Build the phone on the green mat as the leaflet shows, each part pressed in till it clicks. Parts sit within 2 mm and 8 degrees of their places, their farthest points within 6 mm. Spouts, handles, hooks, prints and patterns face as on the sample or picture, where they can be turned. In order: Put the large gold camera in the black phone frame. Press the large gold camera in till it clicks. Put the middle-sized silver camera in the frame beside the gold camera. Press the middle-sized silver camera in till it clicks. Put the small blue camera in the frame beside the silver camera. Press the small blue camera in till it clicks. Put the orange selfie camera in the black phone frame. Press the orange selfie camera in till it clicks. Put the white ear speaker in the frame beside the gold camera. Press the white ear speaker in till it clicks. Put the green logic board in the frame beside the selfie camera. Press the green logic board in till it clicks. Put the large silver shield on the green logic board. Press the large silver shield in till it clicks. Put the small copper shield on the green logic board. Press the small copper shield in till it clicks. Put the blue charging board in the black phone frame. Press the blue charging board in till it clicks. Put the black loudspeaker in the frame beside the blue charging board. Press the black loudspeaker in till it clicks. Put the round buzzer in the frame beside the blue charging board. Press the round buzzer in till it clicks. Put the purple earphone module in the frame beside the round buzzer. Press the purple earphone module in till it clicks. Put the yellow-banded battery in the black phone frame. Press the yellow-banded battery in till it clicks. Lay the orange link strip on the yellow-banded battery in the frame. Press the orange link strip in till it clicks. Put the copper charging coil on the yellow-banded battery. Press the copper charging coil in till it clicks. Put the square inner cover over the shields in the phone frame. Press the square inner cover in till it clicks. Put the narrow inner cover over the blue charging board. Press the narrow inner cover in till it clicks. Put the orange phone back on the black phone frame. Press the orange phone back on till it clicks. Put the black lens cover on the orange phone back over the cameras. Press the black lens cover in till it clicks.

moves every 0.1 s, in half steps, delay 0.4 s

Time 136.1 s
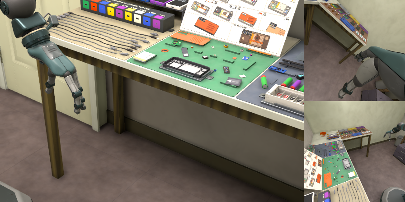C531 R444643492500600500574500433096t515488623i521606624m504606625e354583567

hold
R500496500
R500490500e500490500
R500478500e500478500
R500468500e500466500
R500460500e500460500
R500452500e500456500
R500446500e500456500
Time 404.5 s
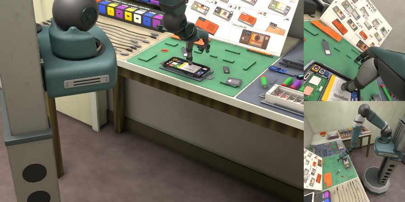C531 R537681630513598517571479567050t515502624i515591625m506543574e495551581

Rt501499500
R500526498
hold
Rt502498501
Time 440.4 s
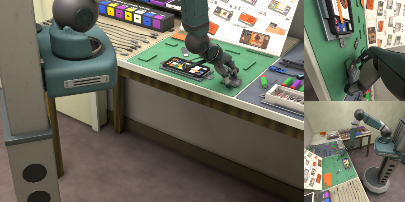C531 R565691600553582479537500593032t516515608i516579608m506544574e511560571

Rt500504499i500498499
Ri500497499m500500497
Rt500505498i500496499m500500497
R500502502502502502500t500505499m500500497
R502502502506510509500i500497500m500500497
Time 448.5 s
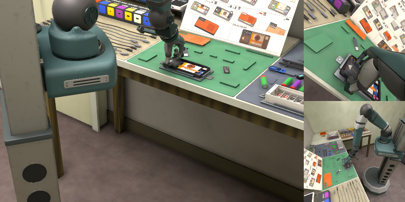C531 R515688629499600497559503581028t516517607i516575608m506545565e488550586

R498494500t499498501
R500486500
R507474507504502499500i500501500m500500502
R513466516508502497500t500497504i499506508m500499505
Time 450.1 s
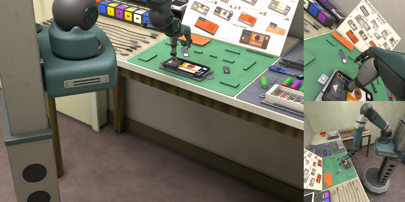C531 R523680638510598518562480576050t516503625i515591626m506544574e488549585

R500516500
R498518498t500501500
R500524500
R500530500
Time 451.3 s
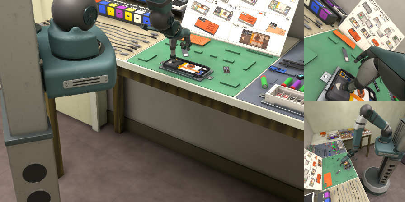C531 R522683638508598515562483576050t514502624i515592625m506544574e488551587

R504478511504492487500t502505493i500495495
R504474524499482480500t500506493i500495493
R502484526492476477500t499504493i500496492
R502496524490474477500t499503496i500498498
R502500522490474477500t500506498i500496500m500500499
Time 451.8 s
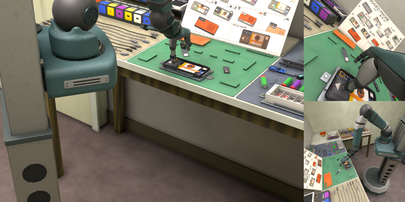C531 R522682638509598516562482576049t515503624i515590625m506544574e488551586

R500500522490474475500t500501498i500500499m500500501
R499500520488474476500t500503499i500497498m500500499
R499502520488474476500t500505499i500494498m500500497
R499502520490476475500t501507499i501492499
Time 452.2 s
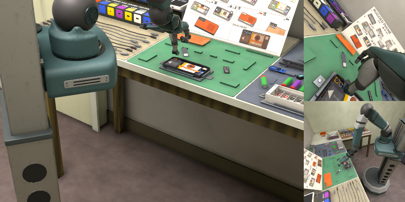C531 R523679643521597513547478586039t515510616i515584617m506544574e486550587

R499502520490476475500t501505499i501495499m500500497
R500502522490476475500t500494499i500506499m500500503
R500502524488474476500t499490503i499510503
R501506530488474476500i499508503
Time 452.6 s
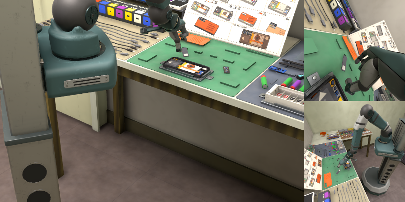C531 R524679647535593510526480594033t515514615i515580616m506544573e485551589

R504512536490476475500t500496502
R504530536492478479500
R503542530493484483500
R501532516496490490500
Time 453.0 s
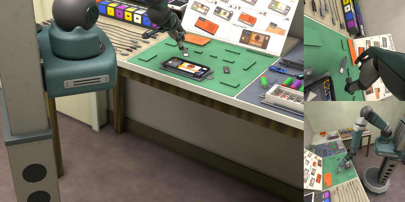C531 R525679652549586510505485599035t516512614i515581616m506544573e484553591

R499512506499496496500t499500500
hold
hold
hold
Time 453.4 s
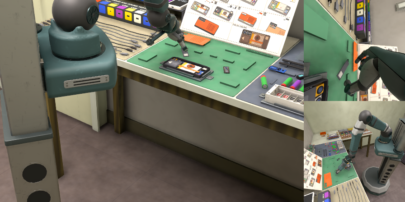C531 R526684659560579513488493599041t516509616i515585618m506544574e485560596

hold
hold
hold
hold
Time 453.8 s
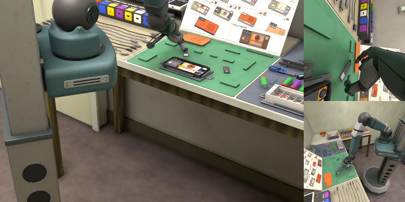C531 R526685660562578514486493599041t515509616i515585618m506544574e485562597

R500514502501502504500
R500526502501506506500
R500526500501504506500
R500518500
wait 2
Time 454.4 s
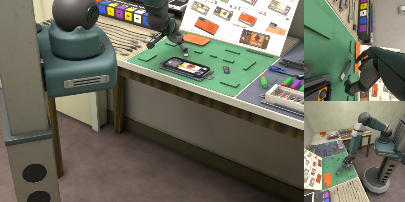C531 R526686660561578513487493599041t515509616i515585618m506544574e485562598

hold
R502508502t501504494i500496493
R502510502t501503500i500497500m500500499
R500508502502500500500t501505500i500496500m500500497
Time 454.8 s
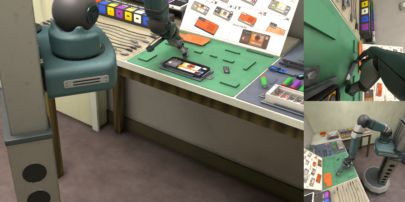C531 R526690660559580513489492599040t514509616i515585618m506544574e486565599

Rt502505499i501496499
R500506502m500500497
Rm500500497
Rm500500497
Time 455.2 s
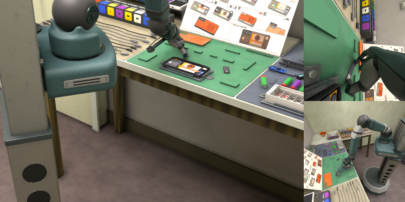C531 R527691660559580512489493599037t514511613i515582614m506544574e487566599

R502498498498502502500m500500497
R507492491496502503500t502501500m500500497
R511492484491504506500
R513496480486506511500
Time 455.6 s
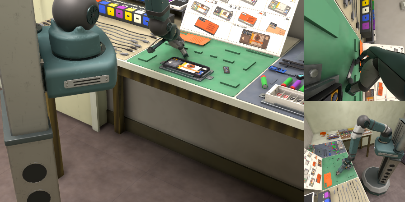C531 R527691660559579512490492599032t514514612i516577613m506544570e487566599

R511502484488506510500t500497498i499503497m500499506
R508506488t500499499i500502499m500500507
R505506495497508509500t500501499i499500500m500500503
R504504499499514516500t500499499i500501499m500500503
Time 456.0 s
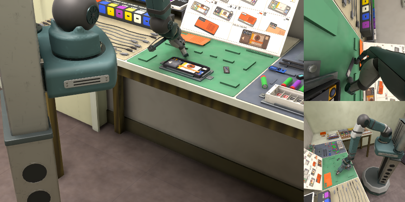C531 R528690658558581509491495600030t515516612i516577613m506544566e487564598

R504500501500520522500
R504500501502522522500
R502498502502522522500
R502498502501522520500
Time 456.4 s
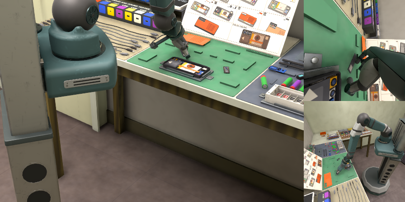C531 R529691655553585502496501600032t515515610i515579612m506544572e488563596

R502496500502516514500
R502492498
R499480494
R498470490500500500500
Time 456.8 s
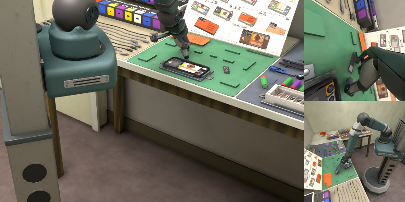C531 R530692655538592496511500599033t515513609i515580610m506543574e489562596

R499476492
R501488496
hold
hold
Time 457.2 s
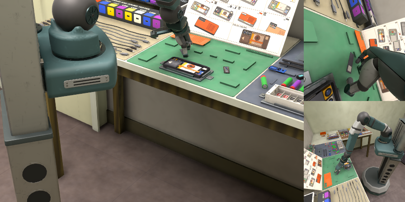C531 R530690655532594494518500598033t515513609i515580610m506543574e488561594

R507498505t500498503i500503505
R514498508500502500500t500495507i500504507
R511498506i500504505
hold
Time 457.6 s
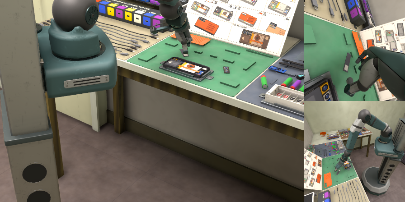C531 R530686654532594494518500598033t515513609i515580610m506543574e488558593

hold
hold
R493500505499490492500
R487500508499480482500
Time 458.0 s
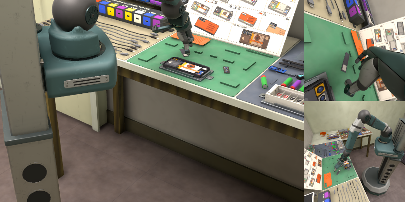C531 R531686655532595494519500598040t515509615i515585617m506543574e488558593

R483500509500474478500
R483500509500474476500
R483502509500474476500
R483502509500476476500
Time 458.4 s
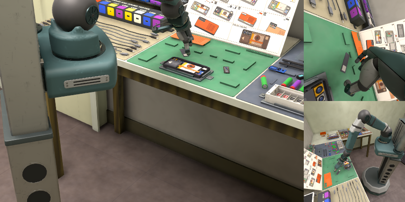C531 R531686656536593495514500599041t516508616i515585617m506543574e488558593

R483502509500476476500
R483502509500478478500
R489502506500486486500
R496502503499494494500
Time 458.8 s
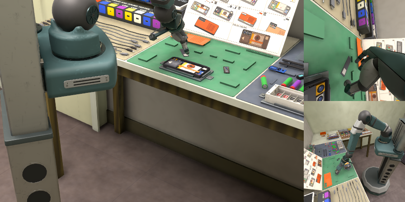C531 R528686658552586503495499600041t516508616i515585617m506543574e486559595

hold
hold
R500516502502500498500t500501500i500499500
R499530506503498495500t500501498i500499499
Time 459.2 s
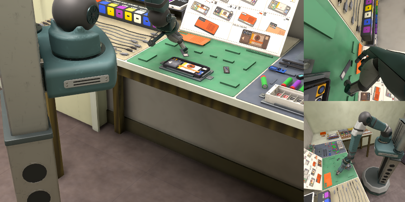C531 R526686660561578510483501598041t516508616i515585617m506543574e485561597

R499528506
R500518502
hold
Rt500500501
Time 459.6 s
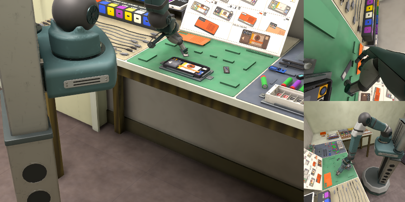C531 R526688660562577511482501598040t516509616i515585617m506543574e485562598

hold
hold
R500506500t500502497i500497498
R502508502t501503500i501495500m500500499
